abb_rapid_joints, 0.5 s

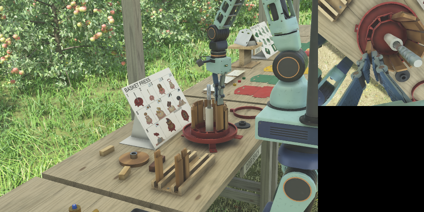R joints -5 11 -27 134 8 37 -88, 341 -112 1007, 0 0 -100, 86 -50 0, 7. Torso joints 425. Base. Camera -276 1368 1509, 50 -81 -31, -86 -51 -6
MoveAbsJ [-4.9,10.8,-26.6,133.8,8.3,36.8,-87.7], vmax, fine, tool0;
g_MoveTo 6.7;
Set_torso [424.6];
Set_base [0.0,0.0,0.0];

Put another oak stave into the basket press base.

MoveAbsJ [-3.6,13.4,-25.5,134.5,10.7,33.7,-90.0], vmax, fine, tool0;
g_MoveTo 0.0;
Set_base [0.0,-0.1,0.0];
